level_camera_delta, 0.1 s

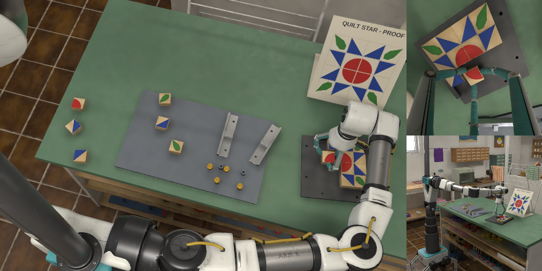R 409 1303 504, 0 100 0, -91 0 -42, 41, tips 0 -29 199, 21 11 198, -25 14 199. Base. Camera 1333, 0 91 41, 100 0 0

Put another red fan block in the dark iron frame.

R501501500500500500506t500497500i503502500m497502500
